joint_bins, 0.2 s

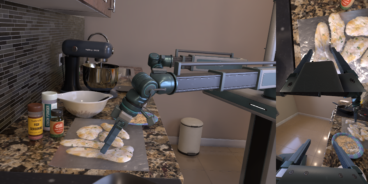R joints 19 32 38 61 -101 84, 522 -112 137, 10 87 -47, 99 -12 0, 80. L joints 11 204 204 17 -68 -39, 945 281 39, 43 -19 -88, -41 -91 0, 67. Torso joints 671. Camera 1193 1078 419, -39 -89 -23, -92 38 7

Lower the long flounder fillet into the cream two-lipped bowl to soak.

128 128 128 128 128 128 255 126 132 132 117 120 140 209 128
